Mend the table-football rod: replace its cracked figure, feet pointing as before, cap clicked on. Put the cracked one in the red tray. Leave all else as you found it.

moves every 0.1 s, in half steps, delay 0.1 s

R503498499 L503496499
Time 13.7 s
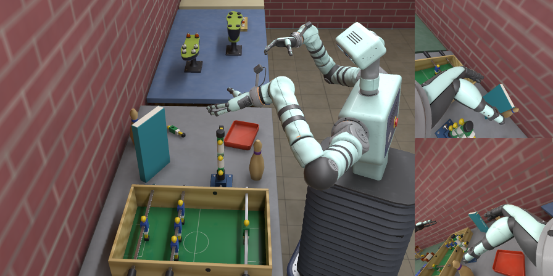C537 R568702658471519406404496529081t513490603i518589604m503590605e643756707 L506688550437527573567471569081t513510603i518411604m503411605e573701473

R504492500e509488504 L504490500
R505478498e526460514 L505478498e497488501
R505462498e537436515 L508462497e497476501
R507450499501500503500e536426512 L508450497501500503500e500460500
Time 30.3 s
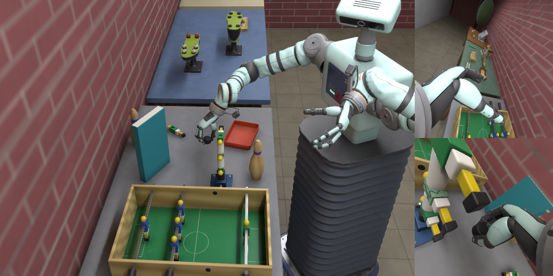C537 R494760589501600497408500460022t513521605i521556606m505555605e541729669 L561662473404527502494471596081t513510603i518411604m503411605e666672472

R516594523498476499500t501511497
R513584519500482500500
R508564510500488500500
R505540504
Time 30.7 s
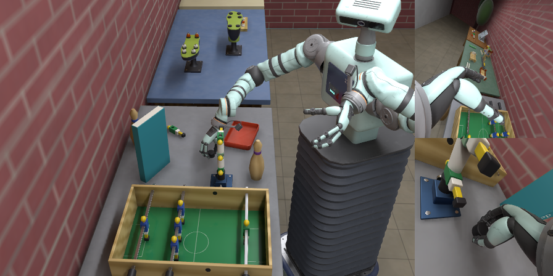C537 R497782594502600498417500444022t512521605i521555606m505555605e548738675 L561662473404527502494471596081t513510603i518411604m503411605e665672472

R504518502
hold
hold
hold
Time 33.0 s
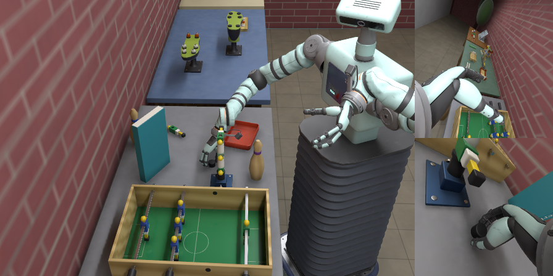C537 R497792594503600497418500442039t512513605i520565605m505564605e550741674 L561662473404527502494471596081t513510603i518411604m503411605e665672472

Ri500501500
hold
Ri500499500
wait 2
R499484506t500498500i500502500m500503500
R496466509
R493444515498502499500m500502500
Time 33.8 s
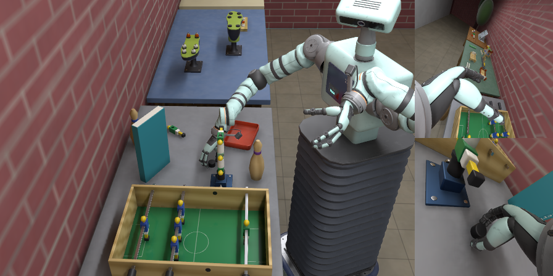C537 R496790595503600497418500442042t512512605i520566606m505567605e549740675 L561662473404527502494471596081t513510603i518411604m503411605e665672472

R494424517496504498500t500503500i500497500m500497500
R502410519495512496500t501505500i500497500m500497500
R514402517492520494500t500503500m500498500
R521398516490526493500t500504499i500498499m500498499
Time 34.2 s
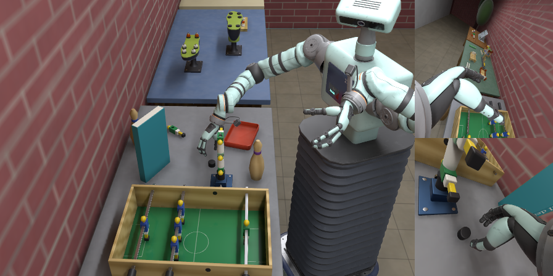C537 R496775598504600494416500446040t512513605i520565606m505566605e547735679 L561662473404527502494471596081t513510603i518411604m503411605e665672472

R523398513490530493500t500500499i500499500m500499500
R524400505487530494500t500499500
R524402496486532496500
R523408478486532496500
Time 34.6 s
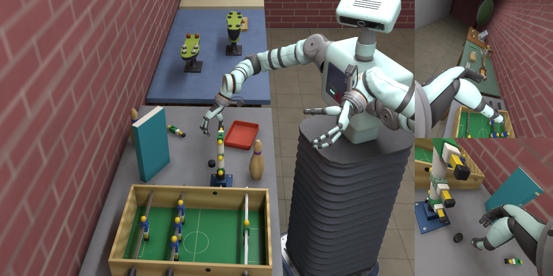C537 R500753600506599484406500465036t513515604i520564605m505565605e545727683 L561662473404527502494471596081t513510603i518411604m503411605e665672472

R521418459486532496500
R518432438486532496500
R515442423486530498500
R514454418487528499500
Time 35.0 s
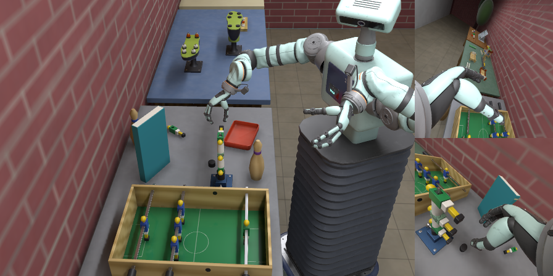C537 R505734588502596472400500492038t512514605i520564606m505565605e536716670 L561662473404527502494472596081t513510603i518411604m503411605e665672472

R513468420489524499500
R509490434493516501500
R505510452495508502500
R500518467
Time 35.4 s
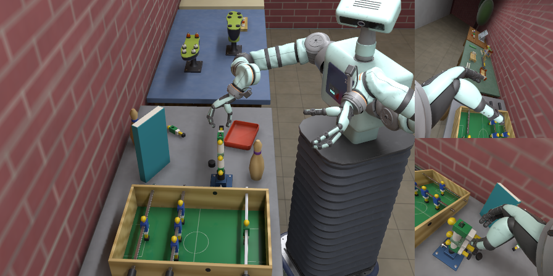C537 R506730572498594466400500507038t512514605i520564606m505565605e533713657 L561662473404527502494471596081t513510603i518411604m503411605e665672472

R498520475t500503500i500496500m500497500
R499520478t500509500i500494500m500491500
R502516481t500511500i500494500m500489500
R502508492t500505500i500494500m500495500
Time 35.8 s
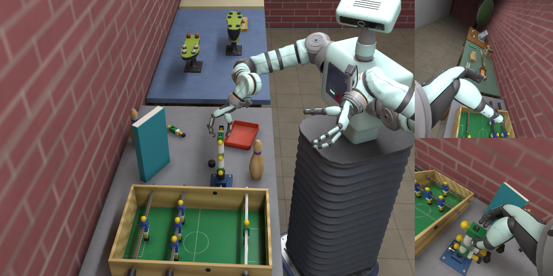C537 R506734565497594465400500508032t513517605i520561606m505562605e534716650 L561662473404527502494472596081t513510603i518411604m503411605e665672472

R503500499t500505500i500494500m500496500
Rt500502499i500498499m500498499
Rt501508498i499497499m500496498
Rt501512496i499495498m500494497
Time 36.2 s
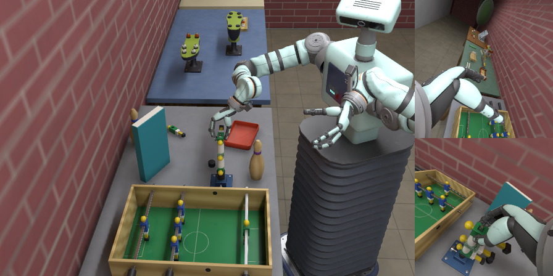C537 R506736564497593465400500508020t512523605i520556606m505556606e534717649 L561662473404527502494471596081t513510603i518411604m503411605e665672472

hold
Rt501512496i499493498m500493498
Rt501512497
Rm499493498
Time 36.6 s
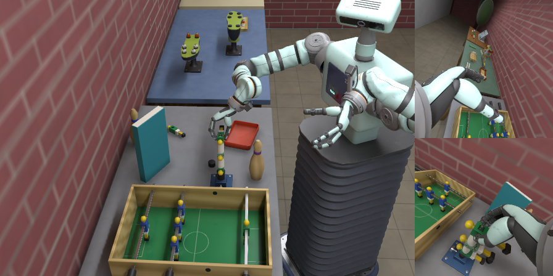C537 R506736564497593465400500508018t513525604i520555605m506555605e534717649 L561662473404527502494471596081t513510603i518411604m503411605e665672472

hold
R501494503
R501484503
R501468503
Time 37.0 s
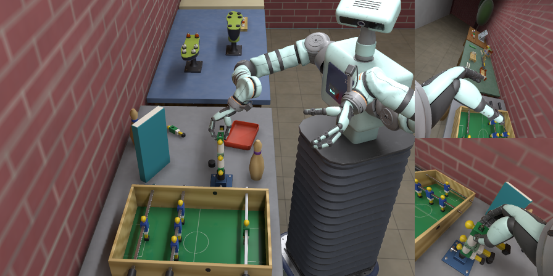C537 R506736564497593465400500508018t513524604i520555605m505555605e534717649 L561662473404527502494471596081t513510603i518411604m503411605e665672472

R503450503
R502438505
R507446514500496500500
R512464526500492500500e498492519
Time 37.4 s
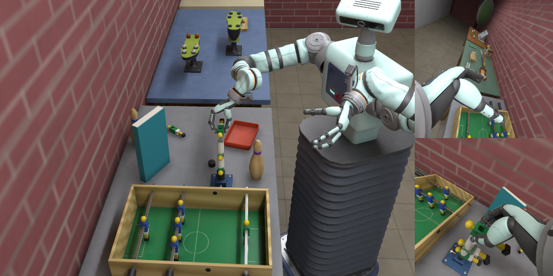C537 R506725564497593464400500508018t513524604i520555605m505554605e532709649 L561662473404527502494471596081t513510603i518411604m503411605e665672472

R519496544500486500500
R527524561501482498500
R530542573501478498500
R533554577500474500500
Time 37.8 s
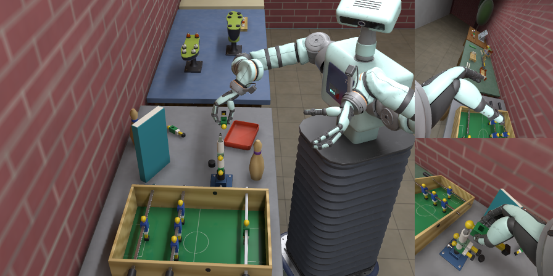C537 R511726574501594465400500496018t513524604i520555605m505554605e534715663 L561662473404527502494471596081t513510603i518411604m503411605e666672472

R532564570502472501500
R528574559503472499500
R521584549501472498500
R517588541500472500500
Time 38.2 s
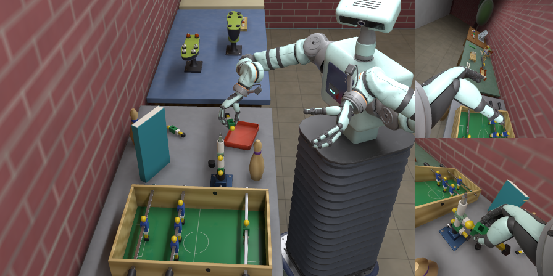C537 R517742588508594467403500475018t513524604i520555605m505554605e544728681 L561662473404527502494471596081t513510603i518411604m503411605e666672472

R514592531502472501500
R511594525502474501500
R510594522500474500500
R509592519500474500500
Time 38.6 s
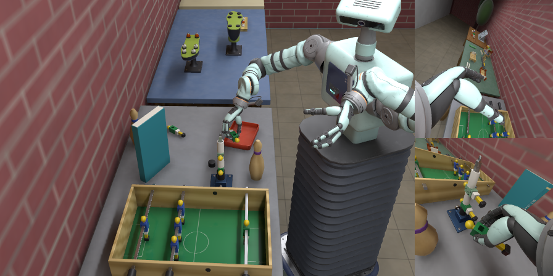C537 R520760594514594469409500458018t513524604i520555605m505554605e553736688 L561662473404527502494471596081t513510603i518411604m503411605e666672472

R508588517502478501500
R507580514502484501500e531530505
R505558509500490500500
R503536503t500512497i500494499
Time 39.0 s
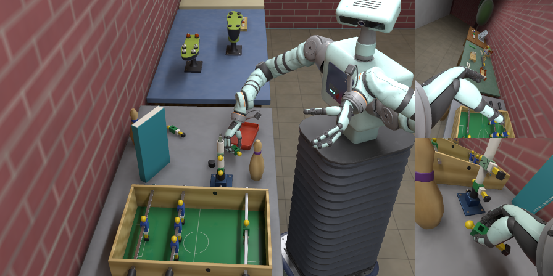C537 R521780598519594473418500443018t513524604i520555605m505554605e561742692 L561662473404527502494471596081t513510603i518411604m503411605e665672472

R502516501
hold
hold
hold
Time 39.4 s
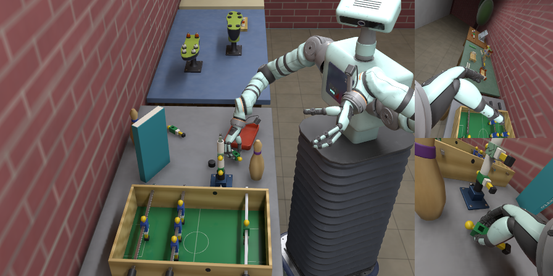C537 R522786598520594473419500442018t512524604i520555605m505555605e563744691 L561662473404527502494471596081t513510603i518411604m503411605e665672472

R501502503
R501510503
R502514501501500503500
R502516501
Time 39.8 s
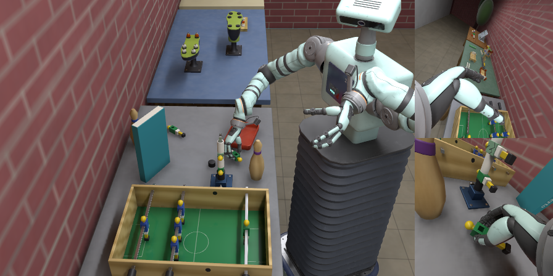C537 R522787598520594473419500442018t512524604i520554605m505555605e563745691 L561662473404527502494471596081t513510603i518411604m503411605e665672472

R502514501
R502512501t501510497i499496499m500495498
Rt500503499i500499499m500498499
Rt500499500i500501500m500501500
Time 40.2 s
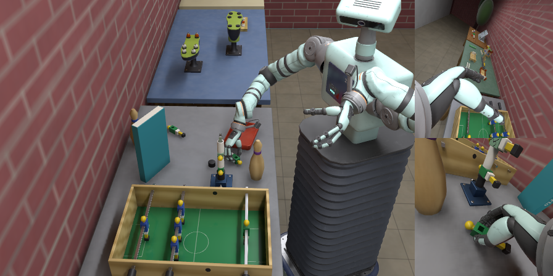C537 R522791598519595474419500442018t512524604i520554605m505555605e564747690 L561662473404527502494471596081t513510603i518411604m503411605e665672472

R501498503502500501500t500499500i500501500m500501500
Rt500498500i500502500m500502500
Rt500498500i500503500m500503500
Rt500494500i500506500m500506500
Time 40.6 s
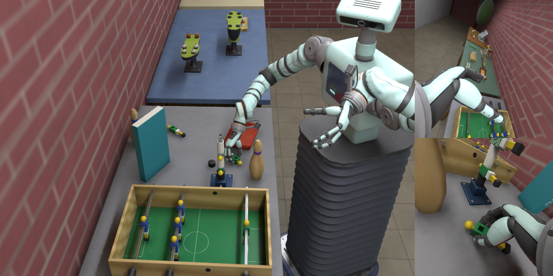C537 R522791598518595474419500442022t512522604i520556605m505556605e564747690 L561662473404527502494471596081t513510603i518411604m503411605e665672472

Rm500505500
Rt501496500
hold
hold
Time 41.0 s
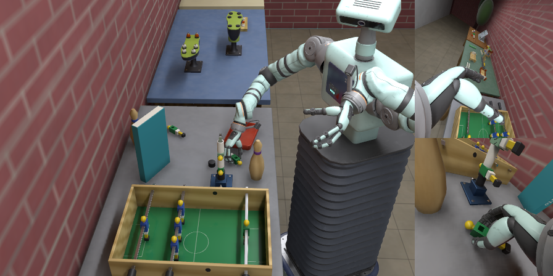C537 R522791598518595474419500442033t512517604i520562605m505562605e564747690 L561662473404527502494471596081t513510603i518411604m503411605e665672472

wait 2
R500484504t500498500i500502500m500502500
R496466509m500503500
R490444513500502500500t500497500i500503500m500503500
R483424514498506499500
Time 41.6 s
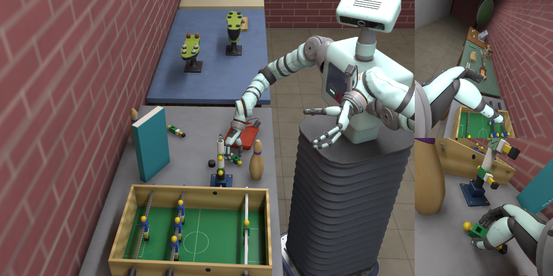C537 R521788599518595474419500442035t513516604i520563605m505563605e563745691 L561662473404527502494471596081t513510603i518411604m503411605e665672472

R471416506496516498500m500501500
R460412497496526498500
R458414485496532498500
R463416474496534498500
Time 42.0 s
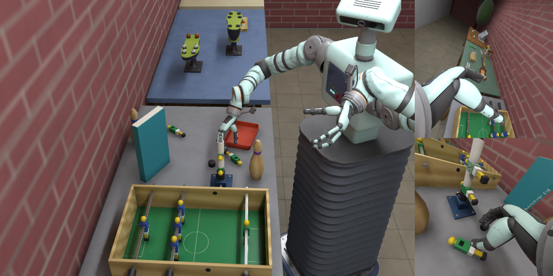C537 R514770600516594470412500452039t512514604i520565605m505565605e557738692 L561662473404527502494472596081t513510603i518411604m503411605e665672472

R474420461496536498500
R483424450496536498500
R493426439494536499500
R499430431494536499500
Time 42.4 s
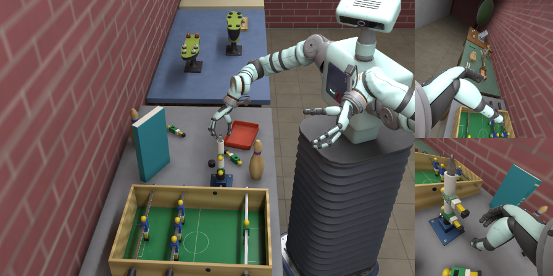C537 R507753592509593464403500477039t513514604i520565605m505565605e547733682 L561662473404527502494472596081t513510603i518411604m503411605e665672472

R501436430496534500500
R501446430496530500500
R502474439497520501500
R500502452499512502500
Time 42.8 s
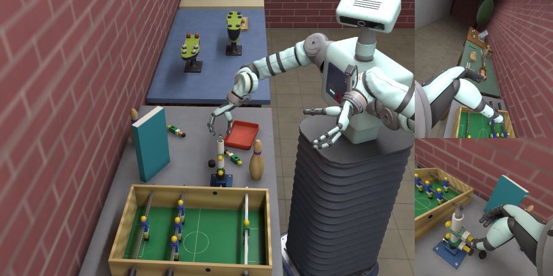C537 R507739576499592460400501503039t513514604i520565605m505565605e539728662 L561662473404527502494471596081t513510603i518411604m503411605e665672472

R499516464
R499520473t500503500i500497500m500497500
R501520478t500509500i500491500m500491500
R501516483t500504500i500495500m500495500
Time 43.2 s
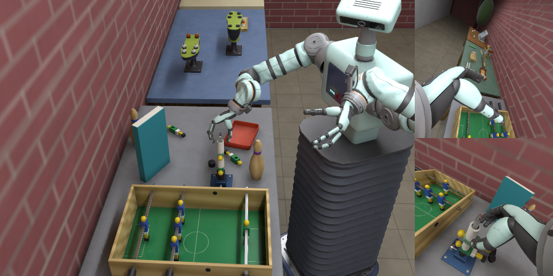C537 R506742566497592460400500508038t513514604i520565605m505565605e538728652 L561662473404527502494471596081t513510603i518411604m503411605e665672472

R501508489t500506499i499497499m500498499
Rt500501500i500497500m500498500
Rt500503500i500495500m500495500
Rt500503500i500496500m500496500
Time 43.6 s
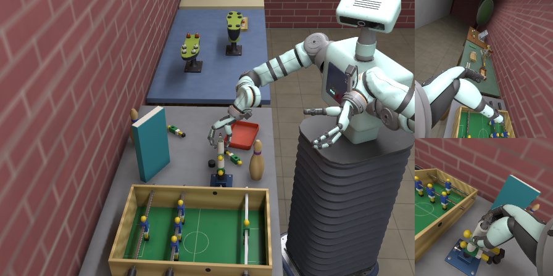C537 R506745563497591460400500508026t513520604i520559605m505560605e539729649 L561662473404527502494471596081t513510603i518411604m503411605e666672472

Rt500504500i500495500m500495500
Rt500501500i500495500m500499500
Rt500499500
Rt500503499i499499499m500498499
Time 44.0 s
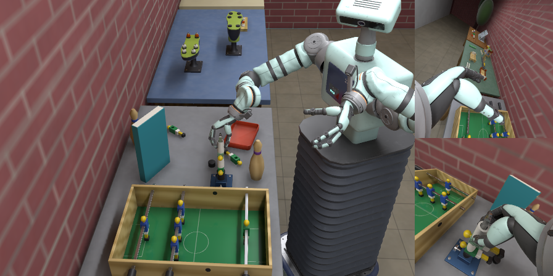C537 R506745563497591460400500508020t513522604i520554606m505556606e539729650 L561662473404527502494471596081t513510603i518411604m503411605e666672472

Rt501509498i499498499m500496498
Rt501511497m500495498
Rt501510498i499497499
Ri499496499
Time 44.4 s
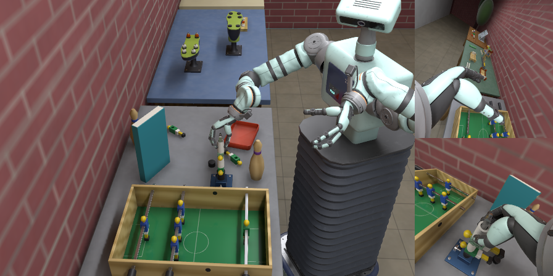C537 R506745563497591460400500508018t513523604i520553605m505555605e539729650 L561662473404527502494471596081t513510603i518411604m503411605e666672472

hold
Rt500509498m500495499
hold
Ri500495499
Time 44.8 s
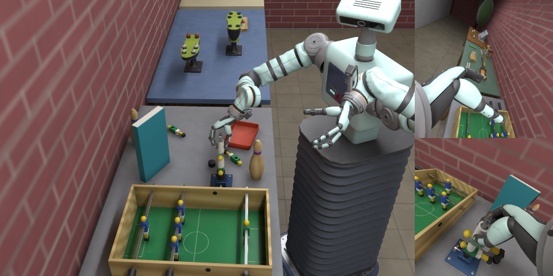C537 R506745563497591460400500508018t513523604i520553605m505555605e539729650 L561662473404527502494471596081t513510603i518411604m503411605e666672472

Rm500494498
R502498505t500510498
Rt500510497
Rt500511497
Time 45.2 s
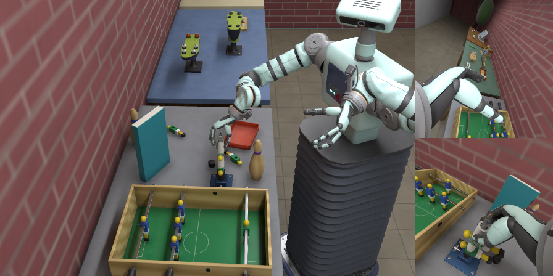C537 R506745563497591460400500508018t513524604i520553605m506555605e539729650 L561662473404527502494471596081t513510603i518411604m503411605e666672472

Ri499495498m499493497
hold
R503488503t500512496
R503474503
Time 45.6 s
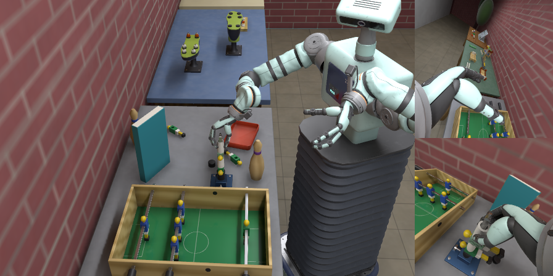C537 R506744563497591460400500508017t513524604i520553605m505555605e539729650 L561662473404527502494471596081t513510603i518411604m503411605e666672472

R503454503
R503434503
R502424505
R502422505
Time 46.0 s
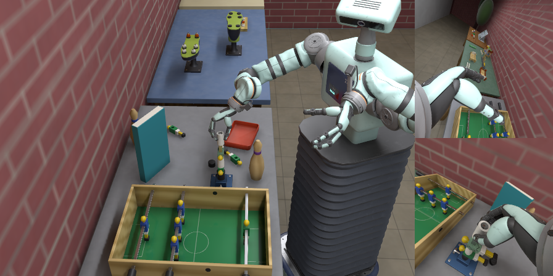C537 R506734563497591460400500508017t514524604i521553605m505555605e537725648 L561662473404527502494471596081t513510603i518411604m503411605e666672472

R502428505
R500438509
R495466520500498500500
R490502537498496499500
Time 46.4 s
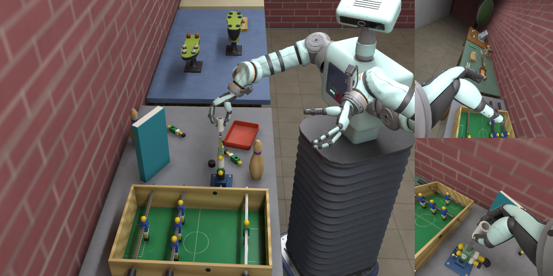C537 R505720565497591460400500508017t513524604i520552605m505555605e534716647 L561662473404527502494471596081t513510603i518411604m503411605e665672472

R486534555498496499500
R483556569500494500500
R481568575500492500500
R481572575500492500500
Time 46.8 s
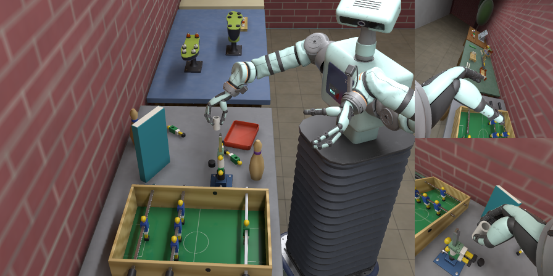C537 R501732579499591459400500503017t513524604i520552605m505555605e538726662 L561662473404527502494471596081t513510603i518411604m503411605e666672472

R482574573502494501500
R482576569502494501500
R483580565500494500500t499511497
R486584560500494500500
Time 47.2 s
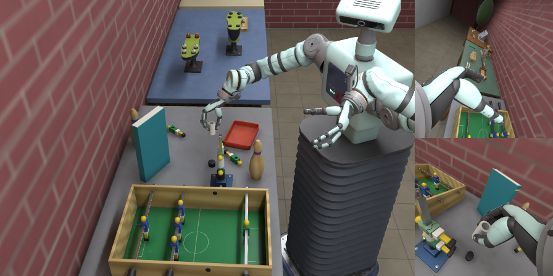C537 R498747592501591460400500498017t513524604i520552605m505555605e544733674 L561662473404527502494471596081t513510603i518411604m503411605e666672472

R486588553500494500500
R488594545500494500500
R491592538500494500500
R494588532500494500500
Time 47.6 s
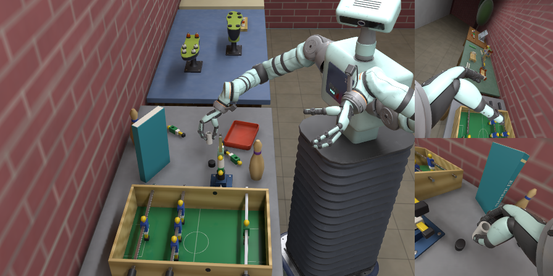C537 R495770604503591460400500493017t512524604i520552605m505555605e556741686 L561662473404527502494471596081t513510603i518411604m503411605e666672472

R496574522
R498550510
R500528504
hold
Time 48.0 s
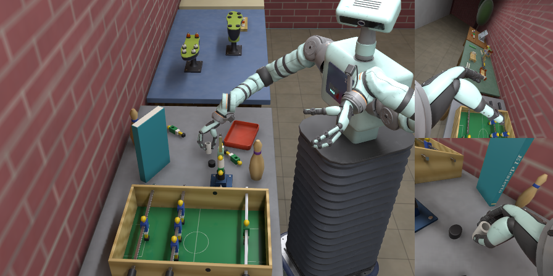C537 R494782607504591460400500491017t512524604i520552605m505555605e560745687 L561662473404527502494471596081t513510603i518411604m503411605e665672472

hold
hold
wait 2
R501498498
hold
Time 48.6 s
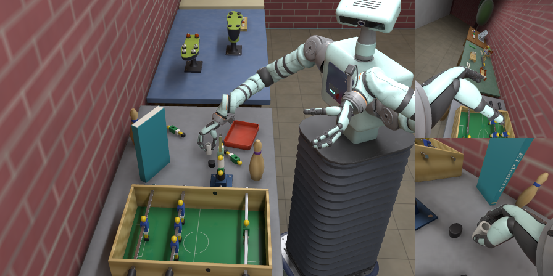C537 R494783607504591460400500491017t512524604i520552605m505555605e560745687 L561662473404527502494471596081t513510603i518411604m503411605e665672472

R502496501
hold
hold
R502504501502498501500t501511497
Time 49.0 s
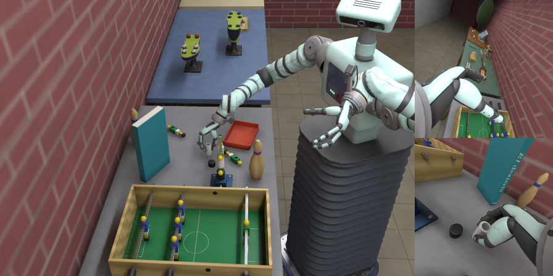C537 R494783607504591460400500491017t512524604i520552605m505555605e560745687 L561662473404527502494471596081t513510603i518411604m503411605e665672472

R502510501505498503500
R503512499507500503500
R503512499508502502500
R503512499508500502500
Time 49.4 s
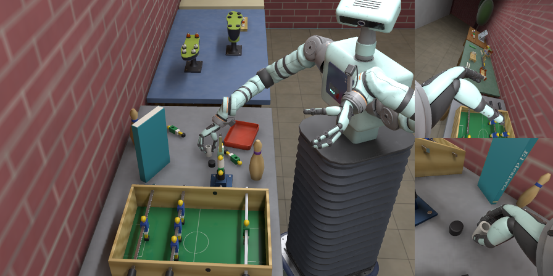C537 R494786607503593464400499491017t512524604i520552605m505555605e560746686 L561662473404527502494471596081t513510603i518411604m503411605e665672472

R503510499505500503500t501509498i499496499m500494498
R502506501504500502500t500503500i500499500m500498500
Rt500499500i500501500m500501500
Rt500499500i500501500
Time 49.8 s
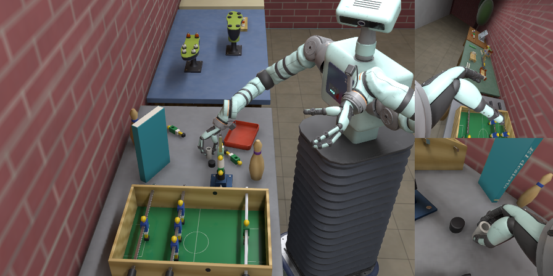C537 R494788606502595468400499491018t513523604i520552605m505555606e560747684 L561662473404527502494471596081t513510603i518411604m503411605e665672472

Rt500498500i500502500m500502500
Rt500498500i500503500m500503500
Rt500494500i500507500m500506500
Ri500508500m500506500
hold
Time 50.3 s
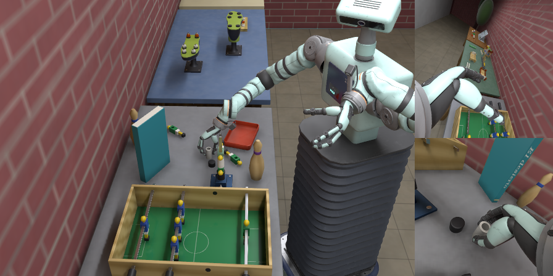C537 R494788606502595468400499491025t512520604i521556605m505559606e560747684 L561662473404527502494471596081t513510603i518411604m503411605e665672472

hold
hold
hold
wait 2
R502482505t500497500i499503500m500502499
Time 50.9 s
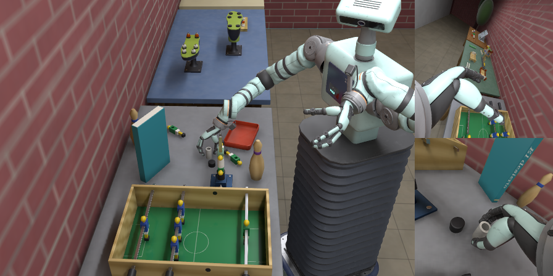C537 R494788606502595468400499491034t512516604i521562605m505563606e560747684 L561662473404527502494471596081t513510603i518411604m503411605e665672472

R502462510t500498500i499502500m500501499
R505438513498502499500m500501500
R512420508
R530414487496504500500
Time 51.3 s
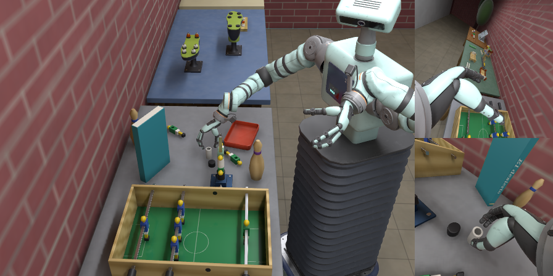C537 R495776608502594467400499492038t512514604i520564605m505565605e558743687 L561662473404527502494472596081t513510603i518411604m503411605e666672472

R547416464494508499500
R552420449492510498500
R550422439492510498500
R537428429492510498500
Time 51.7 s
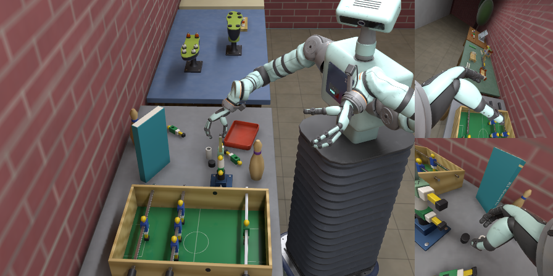C537 R504760599500592462400499498038t512514604i520564605m505565605e556743684 L561662473404527502494472596081t513510603i518411604m503411605e666672472

R522436418492510498500e461490418
R508450411492510498500e463488408
R497464411492508498500e472490408
R493488424494506499500e484494424
